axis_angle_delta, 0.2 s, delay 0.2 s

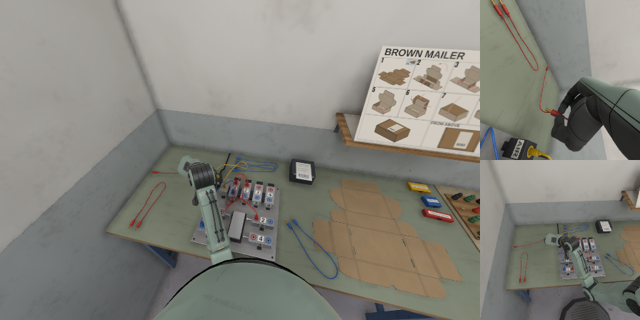R 591 256 159, 61 -13 -78, 31 95 8, 0, tips 23 43 129, 25 67 131, 8 54 76, -13 51 67. Base. Head 7 46. Camera 110 9 755, 69 8 -72, 11 -99 0

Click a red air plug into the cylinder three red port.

position: 0.4 -9.2 0.6; rotation: -0.33 -0.45 0.83 15.4; thumb: 0.3 2.5 -1.5; index: 0.5 -2.4 -1.7; middle: 0.0 -0.1 0.1; ring: 0.0 0.0 0.0
base: 0.0 0.0 0.0
